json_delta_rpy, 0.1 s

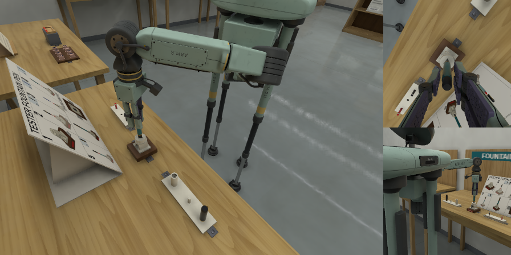R 699 -185 146, 0 0 -100, 98 19 0, 23. Camera 1072 164 569, -68 -29 -67, -44 89 6

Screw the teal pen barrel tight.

{"arm": {"position": {"x": 0.1, "y": -0.4, "z": -0.2}}}
